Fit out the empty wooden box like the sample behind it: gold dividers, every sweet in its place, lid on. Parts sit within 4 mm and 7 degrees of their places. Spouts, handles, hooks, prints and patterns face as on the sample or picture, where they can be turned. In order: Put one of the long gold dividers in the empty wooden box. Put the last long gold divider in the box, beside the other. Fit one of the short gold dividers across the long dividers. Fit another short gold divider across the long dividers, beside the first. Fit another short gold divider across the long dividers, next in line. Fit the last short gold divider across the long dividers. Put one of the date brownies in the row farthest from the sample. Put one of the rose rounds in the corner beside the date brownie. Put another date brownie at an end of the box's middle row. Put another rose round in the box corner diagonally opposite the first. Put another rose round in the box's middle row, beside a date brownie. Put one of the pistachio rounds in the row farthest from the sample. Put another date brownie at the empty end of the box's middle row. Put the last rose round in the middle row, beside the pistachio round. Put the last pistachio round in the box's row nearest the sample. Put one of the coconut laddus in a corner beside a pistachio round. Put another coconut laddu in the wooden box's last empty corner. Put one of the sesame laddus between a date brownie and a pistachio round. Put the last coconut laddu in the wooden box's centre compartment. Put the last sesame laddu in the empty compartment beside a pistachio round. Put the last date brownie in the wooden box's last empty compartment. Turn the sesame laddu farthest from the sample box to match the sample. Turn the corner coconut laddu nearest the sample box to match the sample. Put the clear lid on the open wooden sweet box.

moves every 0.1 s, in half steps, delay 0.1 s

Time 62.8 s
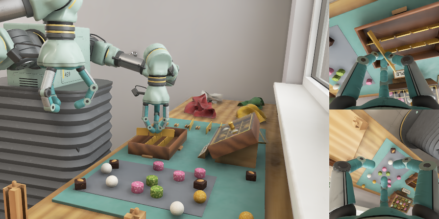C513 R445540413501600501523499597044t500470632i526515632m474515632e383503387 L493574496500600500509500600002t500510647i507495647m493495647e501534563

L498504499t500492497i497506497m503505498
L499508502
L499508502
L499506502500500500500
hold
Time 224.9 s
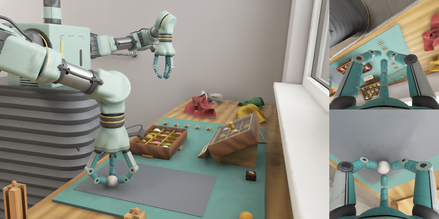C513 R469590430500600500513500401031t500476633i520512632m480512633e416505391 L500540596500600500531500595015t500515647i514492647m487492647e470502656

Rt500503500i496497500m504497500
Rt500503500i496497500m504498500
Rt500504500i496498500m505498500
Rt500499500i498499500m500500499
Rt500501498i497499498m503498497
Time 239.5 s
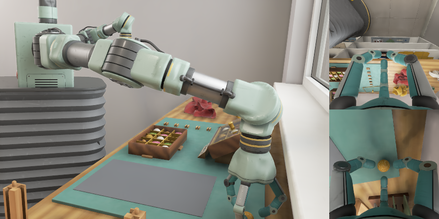C513 R546590393500600500547500412044t500470633i526515632m474515633e480513413 L451540636500600500478500598015t500515647i514492647m487492647e394502672

R496504501
hold
R496498501
Rt500501500i497498500m504498500
Rt500502500i496498500
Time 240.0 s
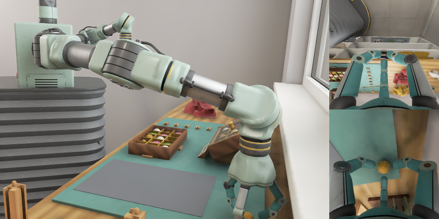C513 R546591393500600500547500412043t500470633i526515632m474515633e480514413 L451540636500600500478500598015t500515647i514492647m487492647e394502672

Rt500503500i496498500m504498500
Rt500506500i496498500m504497500
Ri496498500m504497500
Rt500504500i496498500m504497500
Rt500503500i496498500m505498500
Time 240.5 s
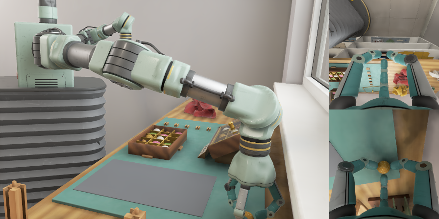C513 R546591393500600500547500412030t500477633i520512632m481511633e480514413 L451540636500600500478500598015t500515647i514492647m487492647e394502672

Rt500503500i496498500m505498500
Rt500503500i496498500m505498500
Rt500504500i496498500m505497500
Rt500499499i496497500m500500499
Rt500501498i498498498m503498497
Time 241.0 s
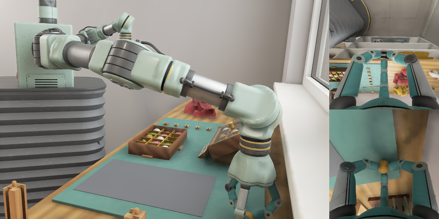C513 R546591393501600500547500412023t500479634i516510633m485509634e480514413 L451540636500600500478500598015t500515647i514492647m487492647e394502672

R497496503t500503498i496497497m505497496
R495486512500504500500t500503499i498499498m504498498
R490470524500508500500
R483444547500516500500m503497498
R475426570500524500500e459452468
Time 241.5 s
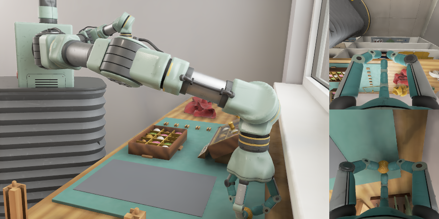C513 R545587397500600500543500410023t500479633i516509633m485510633e477511410 L451540636500600500478500598015t500515647i514492647m487492647e394502672

R468426597500532500500
R461442614500538500500
R460464625500540500500
R458482627500542500500t500503498i497499498m504496498
R461492628501542502500
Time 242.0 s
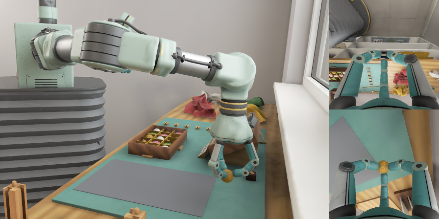C513 R537576420501600499517499402023t500479633i516509633m485509633e469505404 L451540636500600500478500598015t500515647i514492647m487492647e395502672

R458496627502542501500
R458498627502542501500m504496497
R458498627502542499500
R458498627500544500500i496499498e533490526
R460496626500544500500e541488534
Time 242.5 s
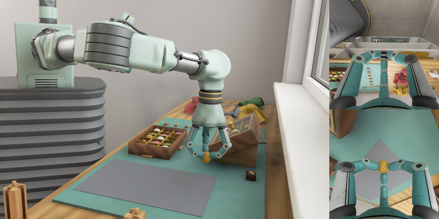C513 R529576445500600500489500401023t500478633i516509632m484509633e471505405 L451540636500600500478500598015t500515647i514492647m487492647e395502672

R460496625500544500500e547490540
R460496626502542499500e551496545
R458498627502542499500e555496553
R458498627502542501500
R460498625502544501500
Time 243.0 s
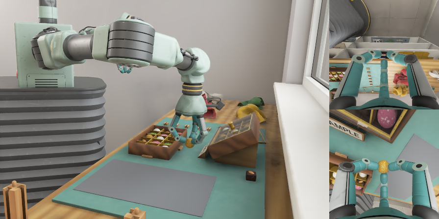C513 R519576476501600499456500410023t500479633i516509632m484509633e483503417 L451540636500600500478500598015t500515647i514492647m487492647e394502672

R460498625501544502500
R460498620500542500500
R463498613500538500500
R468496595502532499500
R474500574502526499500
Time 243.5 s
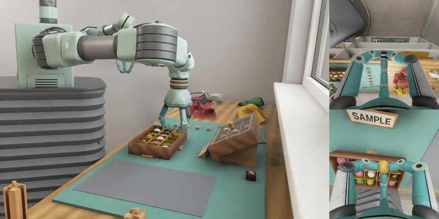C513 R511576501500600499431499427023t500479633i516509632m484509633e496504434 L451540636500600500478500598015t500515647i514492647m487492647e394502672

R483508549502518499500
R490520528i497498498m505497496
R495528512
R497532503500502500500
R498530499
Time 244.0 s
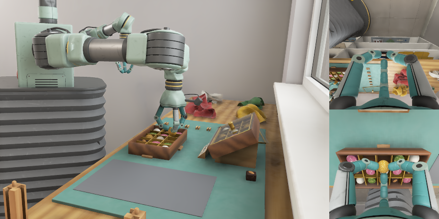C513 R508581508500600500425500433023t500478633i516509632m485509633e499508440 L451540636500600500478500598015t500515647i514492647m487492647e394502672

R499524498
R499516498
R499510498
hold
hold
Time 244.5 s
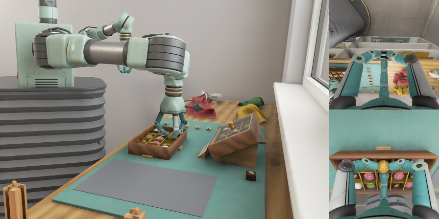C513 R509585508500600499425500434023t500478633i517509632m485509633e499510441 L451540636500600500478500598015t500515647i514492647m487492647e394502672

hold
R498498499
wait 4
R499500496
hold
hold
hold
R499498496i496498497m504498498
R498498494
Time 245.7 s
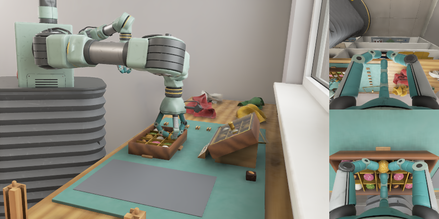C513 R509585508500600499425500434023t500478633i517509632m485509633e499510440 L451540636500600500478500598015t500515647i514492647m487492647e394502672

R498500494
Ri497499498m503498498
Rt500501500i499499500m501499500
Rt500499500i501500500m499500500
Rt500497500i502501500m498501500
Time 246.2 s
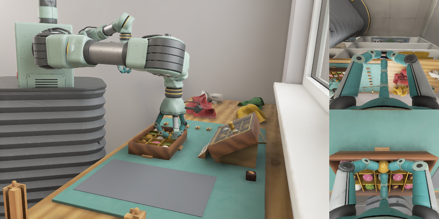C513 R509585507500600499425500434023t500479633i517509632m485509633e499510440 L451540636500600500478500598015t500515647i514492647m487492647e394502672

Rt500496500i503502500m497502500
R498498499i504503500m494504500
hold
hold
hold
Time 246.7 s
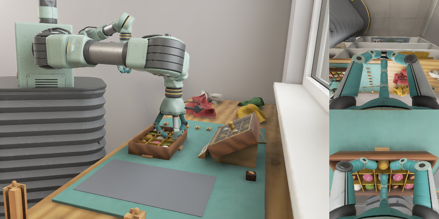C513 R509585507500600499425500434033t500475633i521512632m479512633e499510440 L451540636500600500478500598015t500515647i514492647m487492647e394502672

hold
R499496498500502500500t500497500i503502501m497502500
R504486493502508499500t500494500i506504501m494503500
R509472483502520499500i506504500
R523444466504540499500
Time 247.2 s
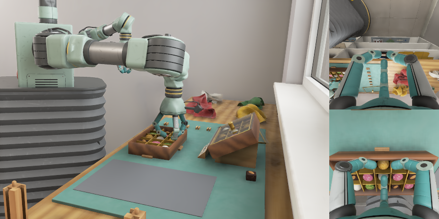C513 R509584507500600500423500436042t500471633i525514633m475514633e498510438 L451540636500600500478500598015t500515647i514492647m487492647e394502672

R533420451506558498500
R544400437508574498500
R548396430510584499500e460458443
R553412426510590499500
R553434426511592501500
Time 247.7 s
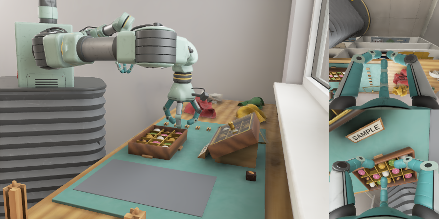C513 R518566496502600505402503480047t500468633i527516633m472516633e490502426 L451540636500600500478500598015t500515647i514492647m487492647e394502672

R553464426509592503500
R553482426510590505500
R553496424510590505500
R553498424512590505500
R553498426512590507500
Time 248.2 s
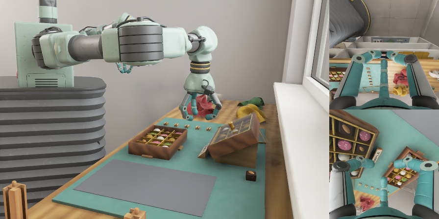C513 R530560480504599511412498547048t500468633i527516633m472516633e484504417 L451540636500600500478500598015t500515647i514492647m487492647e394502672

R551498426512590507500
R551498426513590509500
R551498426514590511500
R553498426514590513500
R551502426514588513500
